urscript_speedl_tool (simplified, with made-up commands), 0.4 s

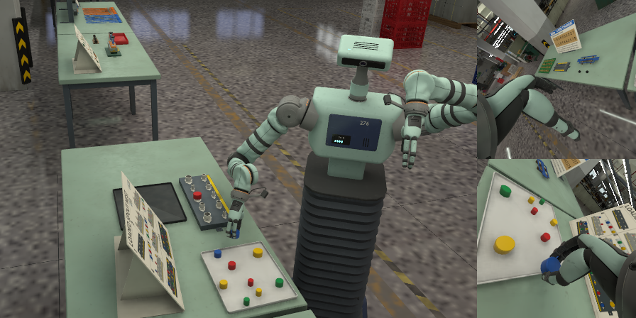R 31 983 1408, -1 100 -1, -40 -1 -92, 27, tips 13 16 105, 18 55 106, 3 56 105. L 482 572 1210, 0 100 0, 20 0 98, 81, tips 13 10 103, 18 -89 104, 3 -90 105. Base. Camera 1056, 2 44 90, 100 -4 0

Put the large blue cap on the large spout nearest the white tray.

right: speedl(in_tool([-0.210, -0.147, -0.010, 0.01, 0.02, -1.35]), a=5)
right: rq_move(217)
right: set_thumb([0.000, 0.000, 0.000])
right: set_index([0.000, 0.000, 0.000])
right: set_middle([0.000, 0.000, 0.000])
left: speedl(in_tool([0.004, 0.002, -0.001, 0.00, 0.00, 0.00]), a=5)
left: rq_move(0)
left: set_thumb([0.000, 0.000, 0.000])
left: set_index([0.000, 0.000, 0.000])
left: set_middle([0.000, 0.000, 0.000])
set_base([0.000, 0.000, 0.000])
